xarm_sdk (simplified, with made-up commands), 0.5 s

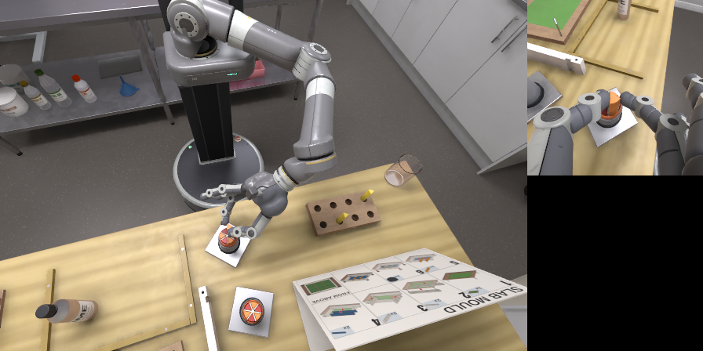R 663 -11 141, 22 -76 -61, -95 -30 2, 10, tips 0 -18 176, 30 95 176, 0 16 178, -30 95 176. Camera 856 -19 770, -44 18 -88, 25 97 7
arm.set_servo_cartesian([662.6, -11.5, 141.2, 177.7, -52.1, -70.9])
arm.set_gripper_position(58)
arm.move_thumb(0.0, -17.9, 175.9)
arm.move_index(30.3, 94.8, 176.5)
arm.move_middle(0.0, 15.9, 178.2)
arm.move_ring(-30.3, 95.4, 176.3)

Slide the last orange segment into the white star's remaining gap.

arm.set_servo_cartesian([662.2, -10.6, 115.4, 177.8, -52.0, -70.3])
arm.set_gripper_position(0)
arm.move_thumb(0.0, -10.1, 173.0)
arm.move_index(30.3, 94.4, 176.6)
arm.move_middle(0.0, 3.3, 173.4)
arm.move_ring(-30.3, 95.4, 176.4)
